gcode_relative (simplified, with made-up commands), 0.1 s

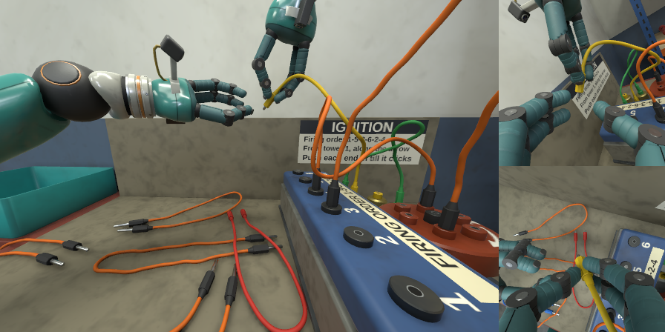R 554 -79 1138, 22 23 -95, 22 -96 -18, 1, tips 0 -8 145, 12 9 147, -12 11 147. L 540 -16 1113, 38 -92 0, -76 -31 -58, 25, tips 0 21 146, 12 -20 147, -12 -20 147. Base. Head -4 13. Camera 201 -7 1072, 97 -7 -23, -7 -100 0

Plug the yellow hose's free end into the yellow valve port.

T1 G91 G1 X0.0 Y0.0 Z0.0 A0.0 B0.0 C0.0 S0.1
T2 G91 G1 X0.0 Y-0.5 Z0.4 A0.0 B0.0 C0.0 S24.2
